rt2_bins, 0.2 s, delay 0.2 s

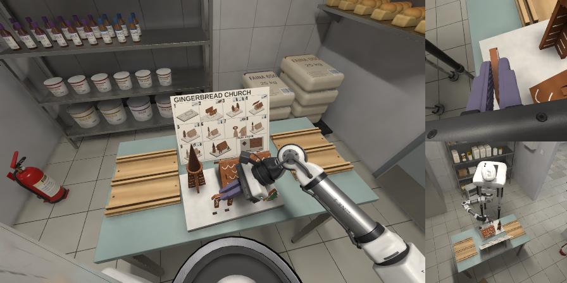R 485 71 145, -37 67 -64, 88 48 -1, 8. Base. Head 19 47. Camera 245 26 639, 64 22 -73, 32 -95 0

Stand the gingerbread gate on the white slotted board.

0 127 128 122 129 129 130 237 128 128 128 128 128
